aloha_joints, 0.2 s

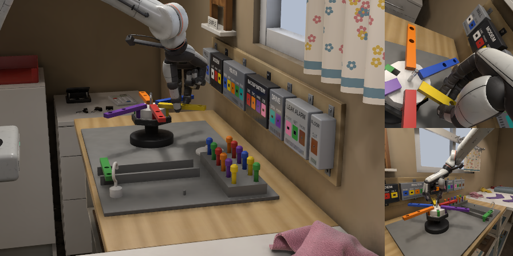R joints 15 21 97 27 68 -117, 644 -9 134, 4 2 -100, 51 86 4, 17, tips 21 47 177, 34 85 178, 9 86 178, -15 61 80, -31 59 72. Torso joints 443. Base. Camera 243 -1760 583, 23 93 -28, 97 -24 0
[0.260, 0.363, 1.699, 0.464, 1.188, -2.045, 0.13, 0.021, 0.047, 0.177, 0.034, 0.085, 0.178, 0.009, 0.086, 0.178, -0.015, 0.061, 0.080, -0.031, 0.059, 0.072, 0.443, 0.000, 0.000, 0.000]

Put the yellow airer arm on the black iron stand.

[0.260, 0.357, 1.692, 0.456, 1.199, -2.039, 0.14, 0.021, 0.046, 0.176, 0.034, 0.087, 0.177, 0.009, 0.087, 0.178, -0.015, 0.062, 0.079, -0.031, 0.059, 0.072, 0.443, 0.000, 0.000, 0.000]
